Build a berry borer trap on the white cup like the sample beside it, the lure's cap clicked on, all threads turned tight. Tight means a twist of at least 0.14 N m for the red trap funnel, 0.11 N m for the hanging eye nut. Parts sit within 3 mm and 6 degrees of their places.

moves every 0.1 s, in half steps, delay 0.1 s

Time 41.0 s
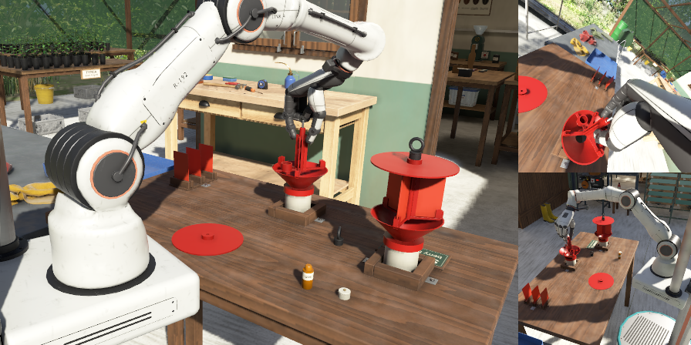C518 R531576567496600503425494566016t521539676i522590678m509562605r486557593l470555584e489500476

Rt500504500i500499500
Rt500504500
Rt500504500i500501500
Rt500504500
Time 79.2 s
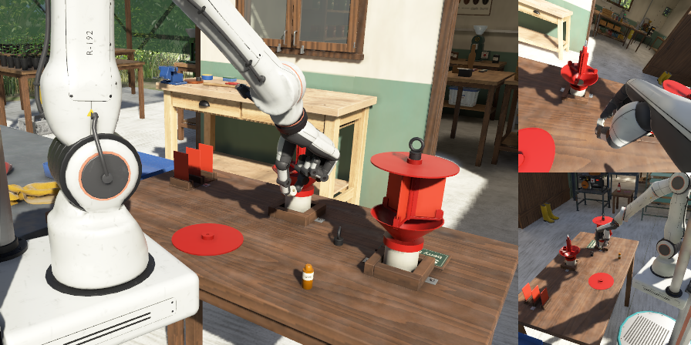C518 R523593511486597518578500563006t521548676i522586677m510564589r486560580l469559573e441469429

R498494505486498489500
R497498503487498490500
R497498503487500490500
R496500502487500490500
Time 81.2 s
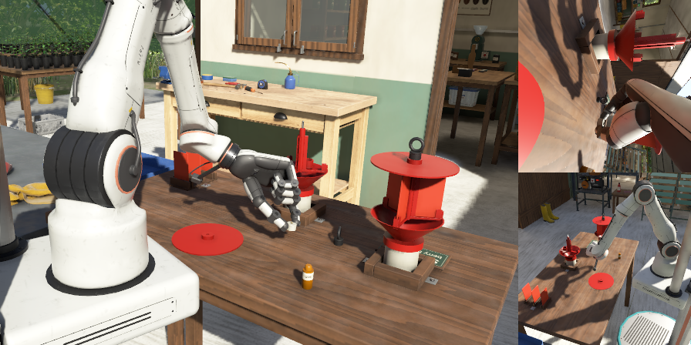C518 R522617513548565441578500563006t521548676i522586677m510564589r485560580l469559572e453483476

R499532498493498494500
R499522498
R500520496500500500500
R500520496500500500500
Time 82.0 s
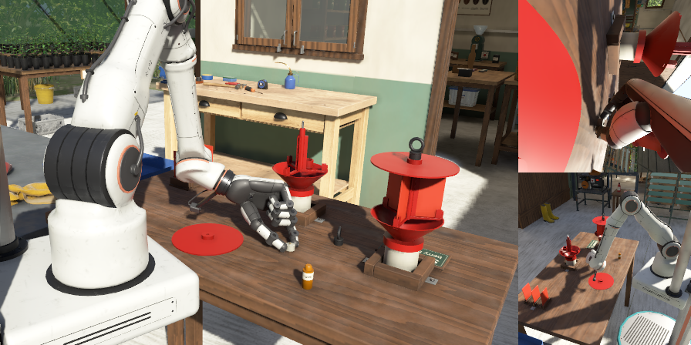C518 R522630513552557437577500563006t521548676i522586677m510564589r485560580l469559572e455494489

hold
R501500497
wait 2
Rt502508498i501493498
Rt501500500i500499500
R501498497500498500500t500499500i500501500
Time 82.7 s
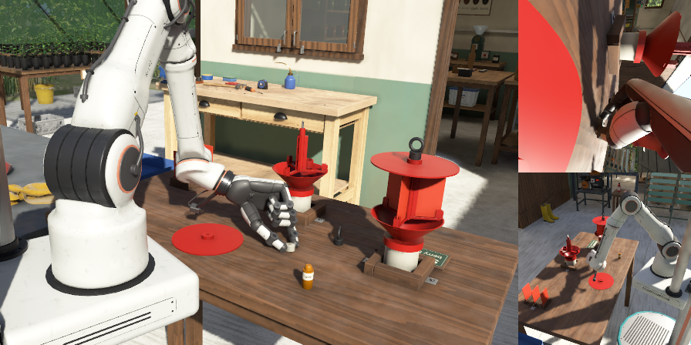C518 R522630513552558437577500564007t521547676i522586677m510564589r485560580l469559572e455494489

Rt500498500i500502500
Rt500498500i500502500
R499498498t500498500i500503500
Rt500492500i499510500m500497504r500500504l501498503
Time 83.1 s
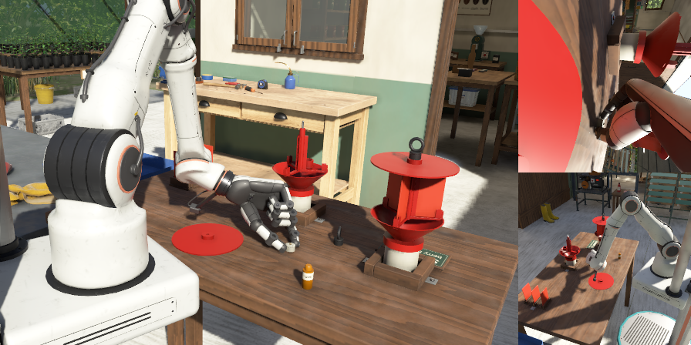C518 R522630513552557437577500564011t521544676i522588678m510564589r485560580l469559572e455494489

R496494502t500490500i499513500m500499505r500498505l501496505
R488484512i499508500m499498511r501496506l501497508
R480474524m499500509r500498508l500499505
R477458528503500501500m499500505l501500503
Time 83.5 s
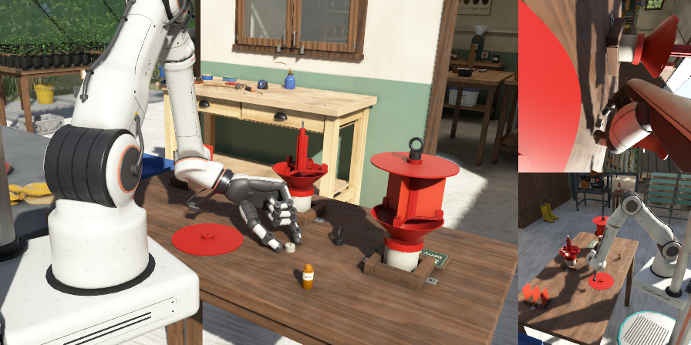C518 R520627515553558437577500564025t521535676i521600678m509562598r486557586l469555579e453492488

R477444523503496503500m500500503r500501505l501500502
R489420509507492506500m500500503r500500503l501500502
R500402496510486509500r500500503l500500503
R505396487511484510500m500500503
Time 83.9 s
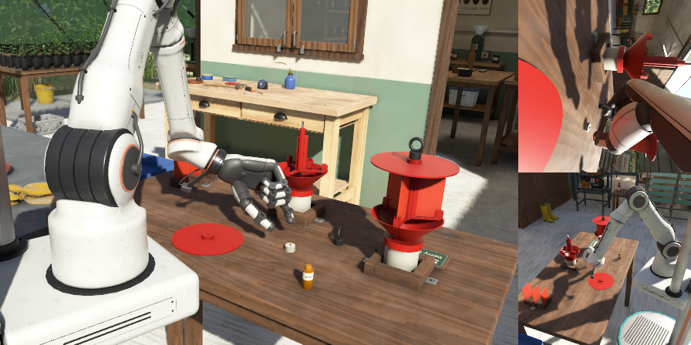C518 R517613520554561442573500568025t521534676i521600678m509561602r486557592l470556582e449481473

R505396487511484510500m500500503l500500502
R504398489511484510500l501500501
R506398489510484513500
R508398488510484513500
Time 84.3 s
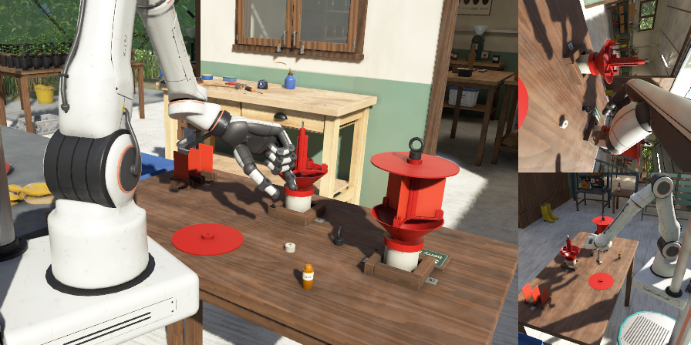C518 R517594519555569454565499576025t521534676i521600678m509561605r486557594l469555584e446472451

R511406484512480517500
R512416482513474520500
R512438482513474520500
R509464485513478518500
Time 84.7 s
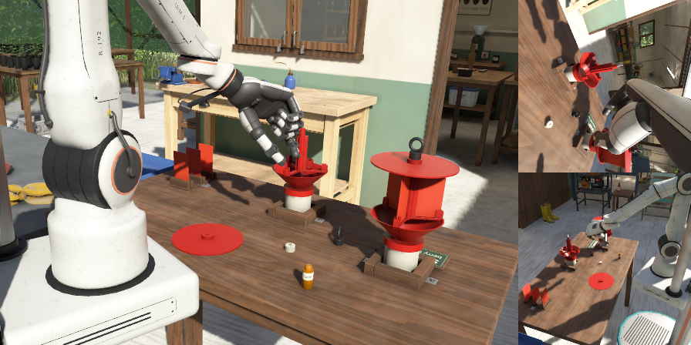C518 R519573517551581472549499587025t521534676i521600678m509561605r486557594l470555584e435469419

R509480490510480517500
R508490492506484515500
R508496492506488513500
R506500493505488511500
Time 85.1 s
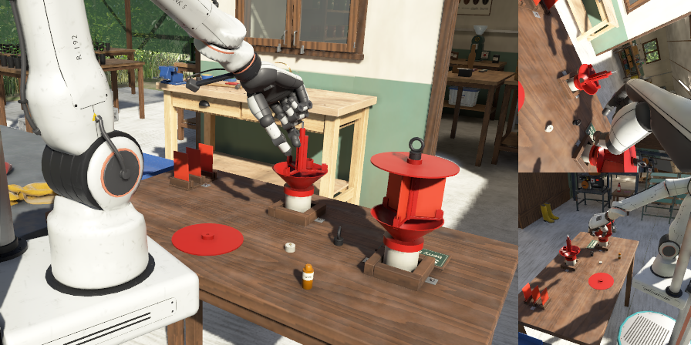C518 R520569516544588485536498593025t521534676i521600678m509561605r486557594l470555584e430470415

R506502493505488511500
R506504493505490511500
R506506493504490509500
R506508493502488510500
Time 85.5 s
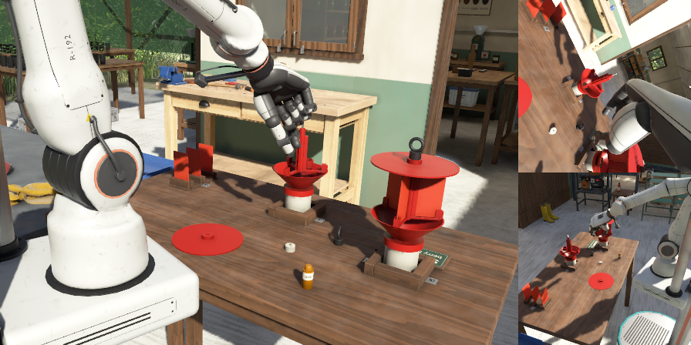C518 R522570515539592491528497596025t521534676i521600678m509561605r486557594l470555584e428470416

R507510495503488512500
R507516495504486514500
R508522492504484514500
R509534491505482515500
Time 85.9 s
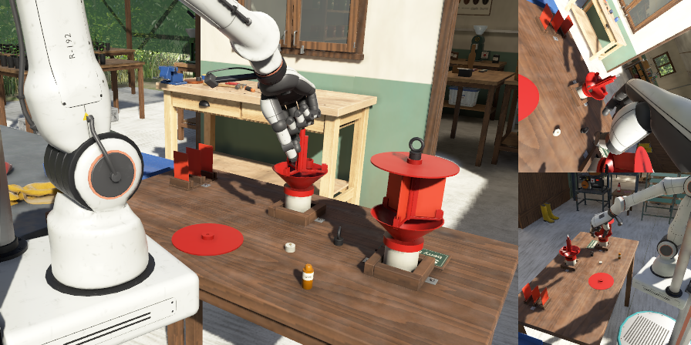C518 R522573514532595496520497598025t521534676i521600678m509561605r486557594l470555584e430470420

R512552493504478520500
R514578492504474524500
R516598491502472525500
R516606491502474523500
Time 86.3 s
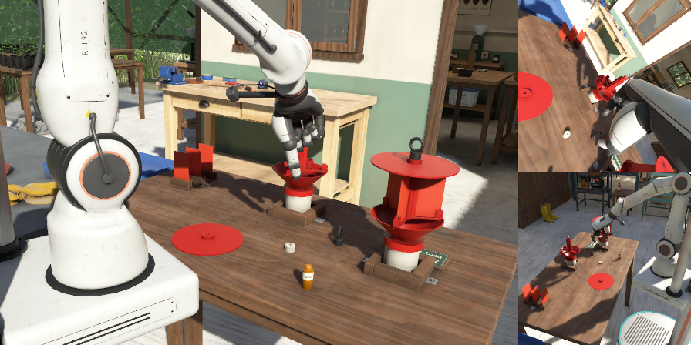C518 R524584513518598503504496600025t521534676i521600678m509561605r486557594l470555584e442469430

R512600493501476522500
R508574492500482515500
R504546494500490511500
R500518496500496504500
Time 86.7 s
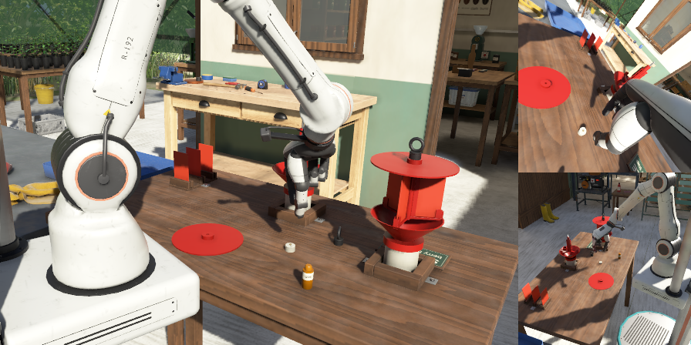C518 R526606512500600505486495599025t521534676i521600678m509561605r486557594l470555584e469474443

R499504498
hold
hold
R499498498t501499501i500500501
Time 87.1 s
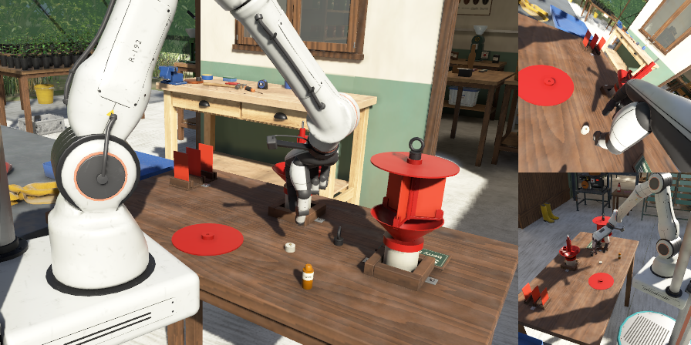C518 R526608512499600505485495599025t521534676i521600678m509561605r486557594l470555584e469475443

Rt500492502i501509502m499501508
Rt500476503i501525503m498506534
Rt500462500i509539500m497540563
Rt501461497i510535497m499572560
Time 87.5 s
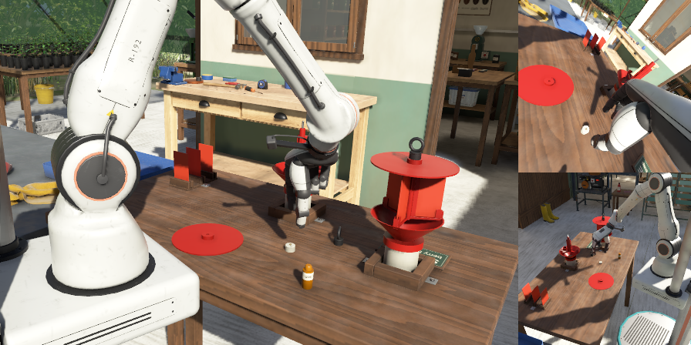C518 R526608512499600505485495599051t521518679i522619681m507563629r486557594l470555584e469475443

Rt501473496i506520497m502572535
Ri505510498m502546510
Rm502523500
hold
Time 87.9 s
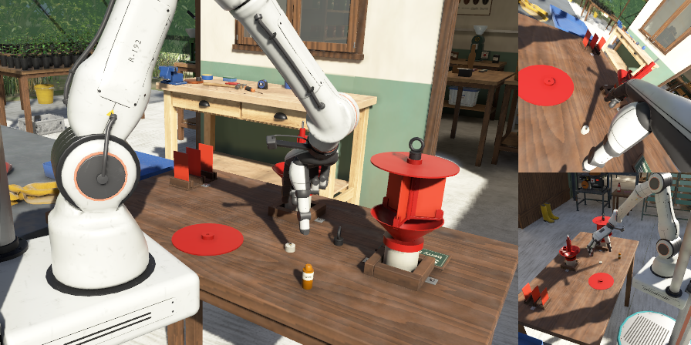C518 R526608512499600505485495599136t522484675i532648677m508641679r486557594l470555584e469475443

Rt500505501i501499500m500501499
R499508498t500511502i500494501m500492500
R499520498t500515501i500490500m500487500
R501526497t500513500i500493499m500487500
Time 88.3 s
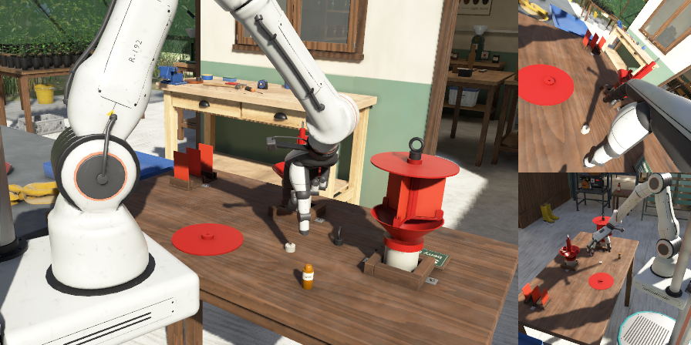C518 R526609512499600505485495599128t522492677i533639680m509642678r486557594l470555584e470475443

R501524497t499510500m500488500
R499516498t499511500i500494499m500488500
Rt500513500i500489500m500488500
Rt500511500i500489500m500488500
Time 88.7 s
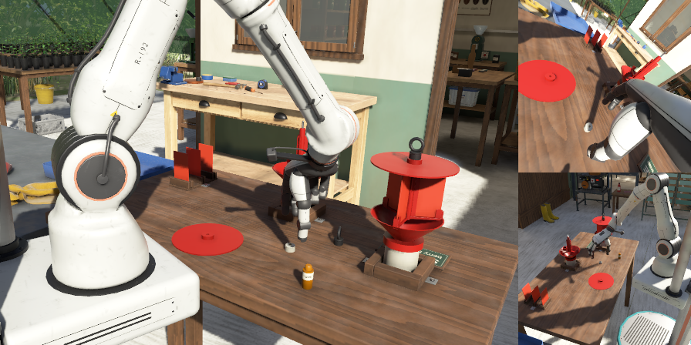C518 R526614511499600505485495599096t521510677i533629678m509624678r486557594l470555584e473477445

R499498498t500510500i500489500m500488500
Rt500509500i500489500m500488500
Rt500509500i500488500m500488500
Rt500509500i500488500m500488500
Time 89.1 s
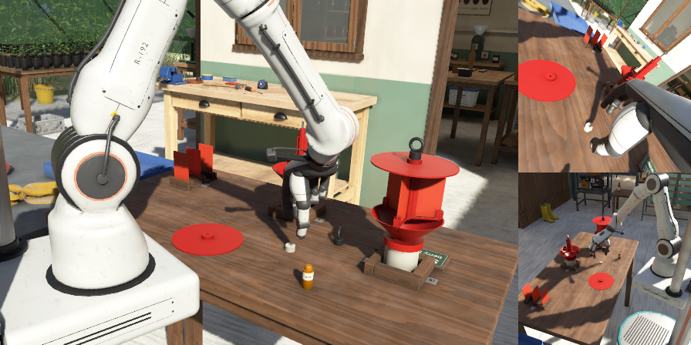C518 R526614511499600505485495599072t521520677i533616678m509611678r486557594l470555584e473477445

Rt500509500i500488500m500490500
Rt500509500i500488500m500495500
Rt500499500i500499500m500499500
Rt501505499i500497499m500495499r500500498l500500499
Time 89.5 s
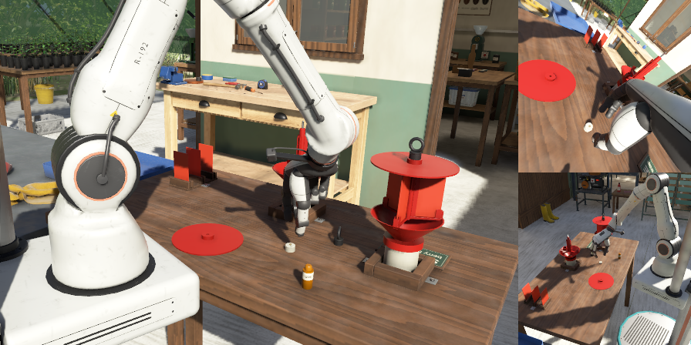C518 R526614511499600505485495599048t521531677i533601678m509600678r486557594l470555584e473477445

R497502499t500503500i500497500m500499500r500499500l500500501
R490520498t500504500i500496500m500499500r500500499l501500500
R486540498t500509498i500494499m500497499r500501497l501501497
R486550498t500501500i500499500m500499500r500500501l501500500
